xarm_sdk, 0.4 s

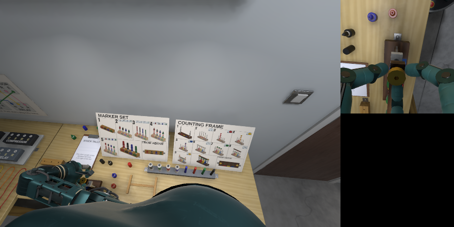R 89 487 954, 0 0 -100, -100 9 0, 30, tips 0 -24 152, 19 11 151, -20 11 151. Base. Head 25 52. Camera 98 32 1706, 56 26 -79, 42 -91 0
arm.set_servo_cartesian([89.4, 486.7, 954.3, 180.0, -0.3, -95.4])
arm.set_gripper_position(170)
arm.move_thumb(0.0, -24.4, 151.5)
arm.move_index(19.3, 11.2, 150.5)
arm.move_middle(-19.6, 11.3, 151.0)
base.move(0.0, 0.0, 0.0)
head.move(24.9, 52.0)

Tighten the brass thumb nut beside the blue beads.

arm.set_servo_cartesian([89.1, 485.7, 954.7, 179.9, 0.0, -41.5])
arm.set_gripper_position(205)
arm.move_thumb(0.0, -25.9, 152.5)
arm.move_index(22.5, 13.1, 152.1)
arm.move_middle(-22.8, 13.4, 152.0)
head.move(24.8, 52.0)
